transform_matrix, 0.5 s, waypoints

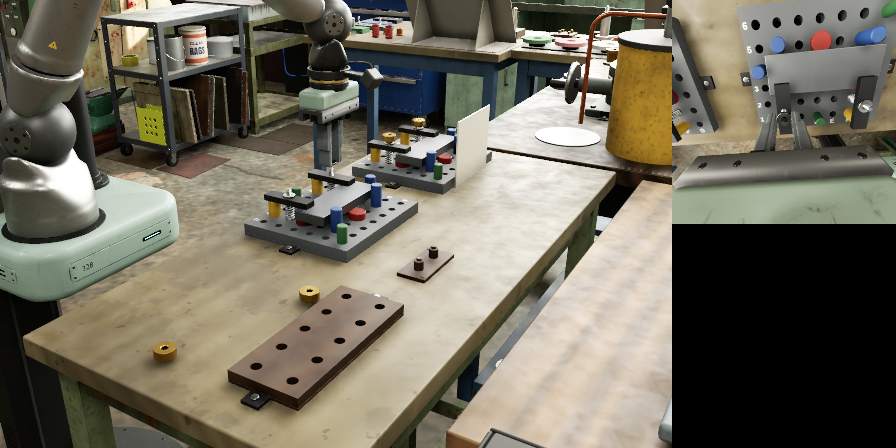R 395 304 91, 0 0 -100, 0 -100 0, 19. Base. Camera 1055 -666 483, -51 76 -40, 83 55 -2
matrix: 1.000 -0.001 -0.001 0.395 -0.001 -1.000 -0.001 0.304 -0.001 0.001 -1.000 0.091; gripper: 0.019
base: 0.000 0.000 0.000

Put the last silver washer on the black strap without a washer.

matrix: 1.000 -0.001 -0.001 0.395 -0.001 -1.000 -0.001 0.304 -0.001 0.001 -1.000 0.076; gripper: 0.000
